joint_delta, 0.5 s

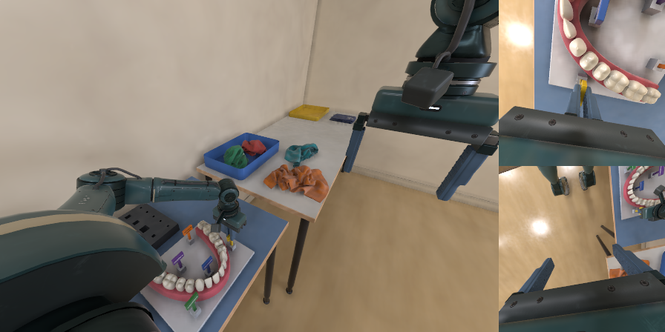R joints 125 11 -95 81 -56 98 -109, 416 6 493, 0 0 -100, 0 100 0, 110. L joints 53 65 -76 97 72 -73 35, 420 359 87, 0 0 -100, -2 100 0, 7. Torso joints 440. Base. Camera 102 51 651, 70 49 -52, 58 -82 0

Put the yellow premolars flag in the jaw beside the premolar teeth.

R500500500499500500500500 L500496498498496496503519 B500500500
